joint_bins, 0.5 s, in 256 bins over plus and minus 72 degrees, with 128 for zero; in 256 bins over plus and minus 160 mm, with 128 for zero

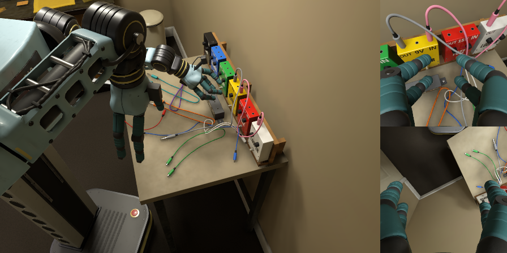R joints 123 21 -92 92 121 -98 -18, 411 -31 445, 0 0 -100, 0 100 0, 112, tips 19 -66 131, 19 66 131, -19 66 131, -19 -66 131. L joints -17 33 11 126 18 -60 114, 497 379 179, 77 13 -62, 17 -99 0, 34, tips 19 25 131, 19 -25 131, -19 -25 131, -19 25 131. Torso joints 757. Base. Camera 604 -349 888, -17 60 -78, 97 23 -4

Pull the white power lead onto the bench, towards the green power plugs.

128 128 128 128 128 128 128 255 128 128 128 128 128 128 128 128 128 128 128 128 154 109 98 114 100 93 154 78 128 128 128 128 128 128 128 128 128 128 128 128 128 128 128 128
